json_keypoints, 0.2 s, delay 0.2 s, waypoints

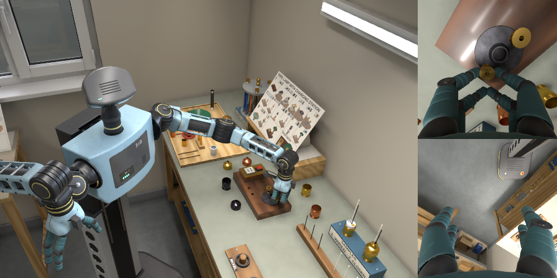R 271 -389 425, 0 0 -100, 0 100 0, 112, tips 19 -66 131, 19 66 131, -19 66 131, -19 -66 131. L 581 367 72, -1 0 -100, -2 100 0, 18, tips 19 17 131, 19 -18 131, -19 -6 127, -19 5 127. Base. Camera 854 -699 1175, -41 69 -59, 86 51 0
{"right": {"points": [271.5, -389.1, 544.5, 271.4, -454.9, 424.5, 271.2, -323.2, 424.6], "thumb": [18.6, -65.9, 131.2], "index": [18.6, 65.7, 131.2], "middle": [-18.6, 65.7, 131.2], "ring": [-18.6, -65.7, 131.2]}, "left": {"points": [581.6, 366.7, 191.7, 580.7, 386.0, 71.7, 581.3, 347.5, 71.7], "thumb": [19.2, 17.1, 130.8], "index": [18.6, -17.6, 131.2], "middle": [-18.6, -6.1, 126.6], "ring": [-18.6, 5.4, 126.6]}, "base": [0.0, 0.0, 0.000]}

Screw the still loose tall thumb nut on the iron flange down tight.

{"right": {"points": [271.0, -388.9, 544.6, 270.9, -454.6, 424.6, 270.8, -322.9, 424.7]}, "left": {"points": [572.0, 350.5, 191.8, 582.3, 356.6, 71.8, 561.5, 344.0, 71.9], "thumb": [19.0, 2.1, 124.8], "index": [18.6, 6.1, 120.9], "middle": [-18.6, 3.7, 121.1], "ring": [-18.6, -4.0, 121.0]}, "base": [-0.2, 0.2, 0.000]}
